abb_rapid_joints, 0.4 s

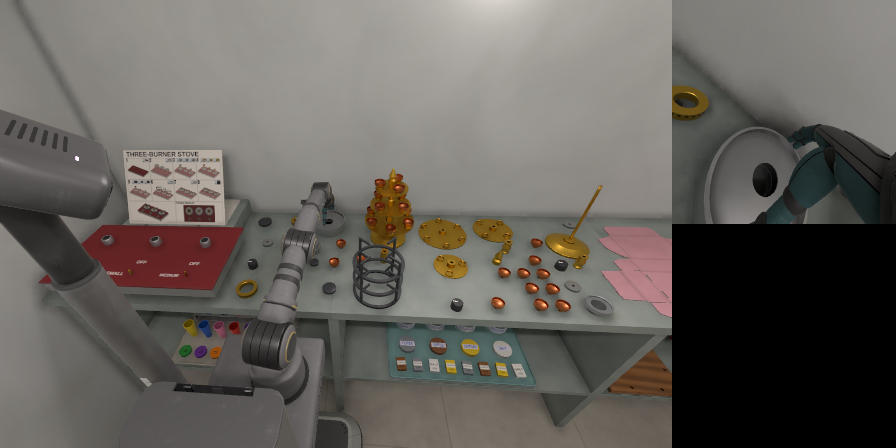R joints 8 67 9 32 -12 45 6, 727 -57 920, -1 0 -100, 99 -14 -1, 81, tips 13 -19 99, 17 97 99, 3 98 101. Torso joints 533. Base. Camera -296 -207 1678, 78 9 -61, 8 -100 -4
MoveAbsJ [8.4,67.2,9.2,32.2,-12.0,44.7,6.0], vmax, fine, tool0;
g_MoveTo 80.6;
Set_thumb [12.9,-19.0,98.7];
Set_index [17.5,97.2,99.2];
Set_middle [3.3,97.9,100.9];
Set_torso [533.1];
Set_base [0.0,0.0,0.0];

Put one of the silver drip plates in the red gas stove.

MoveAbsJ [8.4,69.0,9.2,31.0,-12.0,44.7,5.8], vmax, fine, tool0;
Set_thumb [12.8,-18.8,98.1];
Set_index [17.4,97.3,99.1];
Set_middle [3.3,98.1,100.8];
Set_base [0.0,-0.2,0.0];
